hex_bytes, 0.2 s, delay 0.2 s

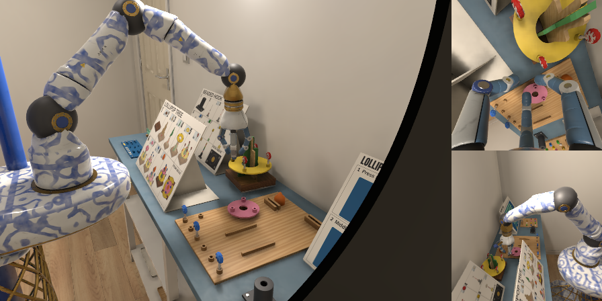R 30 386 960, 3 100 5, 82 1 -57, 31, tips 0 -24 146, 20 12 146, -20 11 147. Base. Camera 1345, 0 37 93, 100 0 0

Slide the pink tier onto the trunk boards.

6859919678047C97CBAB88007C480183C81F8007D1819800800800800
